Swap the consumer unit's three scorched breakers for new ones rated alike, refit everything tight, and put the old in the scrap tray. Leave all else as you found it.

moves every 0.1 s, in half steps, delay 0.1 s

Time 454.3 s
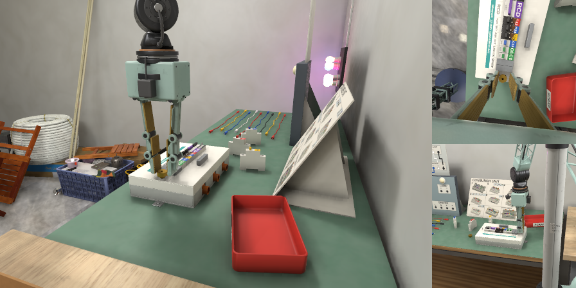C518 R469562404500600500595500468032e410377386

R480502496
R493500527
R510500543
R519500532
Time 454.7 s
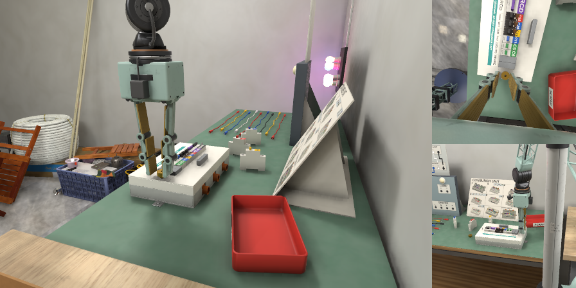C518 R467562405501600500595499467032e409376385

R518500503
R508500471
R490502457
R480500470
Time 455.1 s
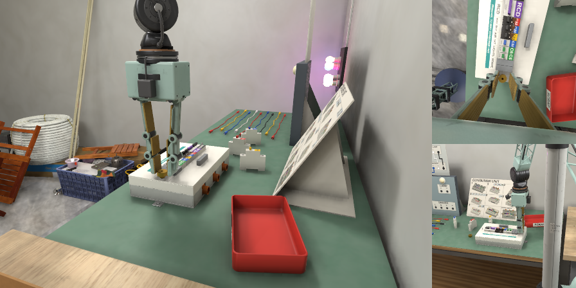C518 R469562404500600500595500468032e410377386

R482500497
R494500530
R510500543
R518500529
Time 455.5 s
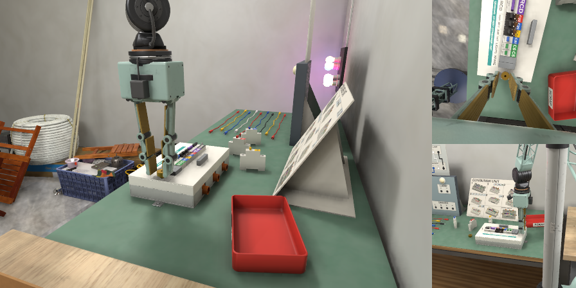C518 R467562405501600500595499467032e409376385

R521500502
R507500473
R490502458
R481500468
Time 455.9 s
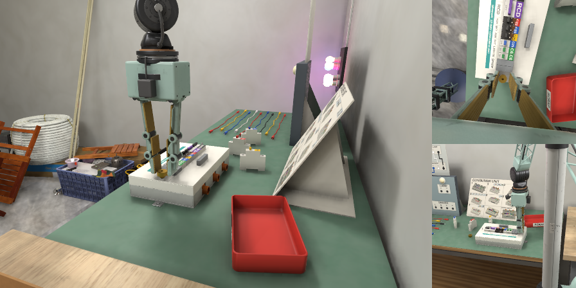C518 R469562404500600500595500468031e410377386

R480500496
R492500529
R510500543
R520500530
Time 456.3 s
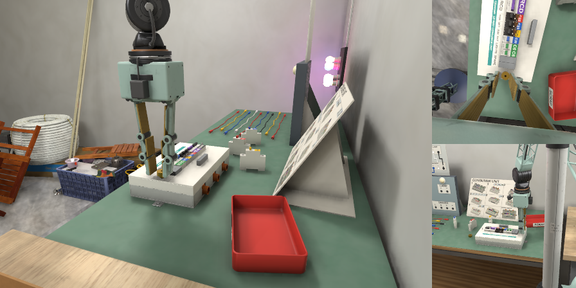C518 R467562405501600500594499467032e409376385

R520500504
R507500473
R489500456
R481500468
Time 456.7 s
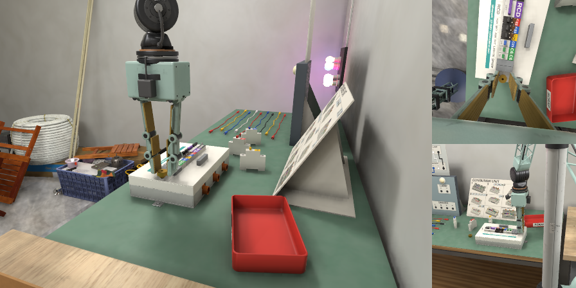C518 R469562404499600500595500468032e410377386

R479500498
R494500530
R511500544
R519500532
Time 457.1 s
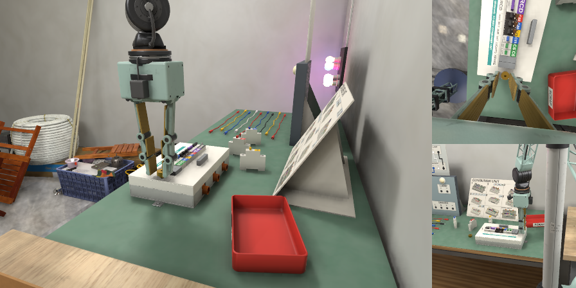C518 R467562405501600500595499467032e409376385

R519500502
R506500470
R490502458
R482502471
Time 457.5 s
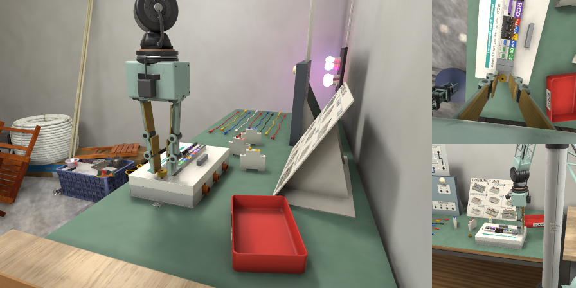C518 R469562404500600500595500468032e410377386

R480500496
R492498529
R510498543
R519502532
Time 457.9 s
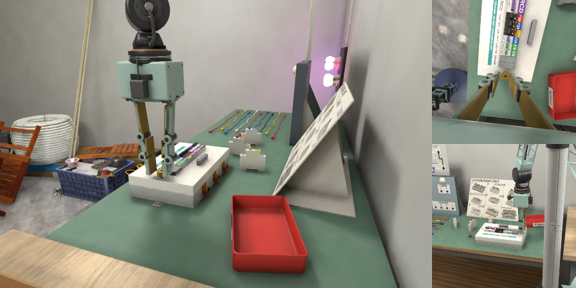C518 R467562405501600500595499467032e409375385

R520502504
R508500471
R490500457
R481500468
